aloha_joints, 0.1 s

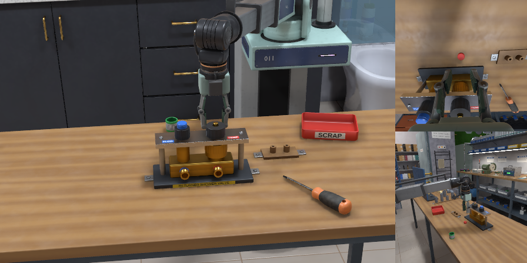R joints 25 99 161 161 0 -99 -25, 752 -322 108, 0 0 -100, 0 100 0, 40. Torso joints 503. Base. Camera 2130 -461 798, -89 6 -46, 8 100 -2
[0.430, 1.728, 0.161, 0.161, -0.002, -1.726, -0.430, 0.42, 0.503, 0.000, 0.000, 0.000]

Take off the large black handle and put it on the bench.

[0.416, 1.783, 0.180, 0.180, -0.002, -1.781, -0.417, 0.65, 0.503, 0.000, 0.000, 0.000]
